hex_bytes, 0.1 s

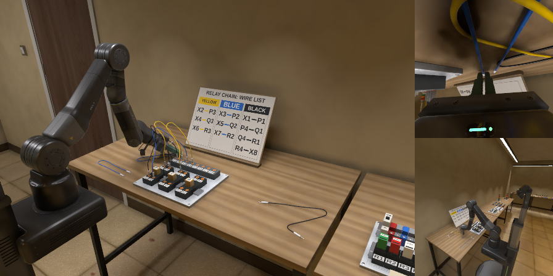R -173 656 1371, 77 62 16, -20 0 98, 5. Base. Camera 677, -2 39 92, 100 5 0

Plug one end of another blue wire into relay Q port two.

7BF8027D0800800800FFF800800800
